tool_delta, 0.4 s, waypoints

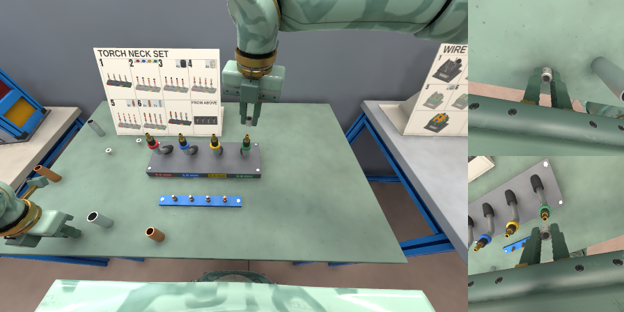R 37 274 309, 0 100 0, 97 0 -23, 17. L -436 483 99, 0 100 0, 100 0 -3, 16. Base. Camera 506, 0 81 59, 100 0 0

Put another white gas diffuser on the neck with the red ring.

R500500500500500500483 L559553404500500500485
